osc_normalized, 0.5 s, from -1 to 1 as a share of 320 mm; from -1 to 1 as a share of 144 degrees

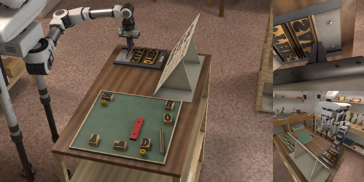R 564 427 68, 1 0 -100, -100 1 -1, 2. Base. Camera 1181 -1363 1226, -25 75 -61, 96 28 -5

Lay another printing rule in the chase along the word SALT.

[-0.003, 0.007, -0.012, 0.004, 0.003, 0.000, 1.00, 0.000, 0.000, 0.000]
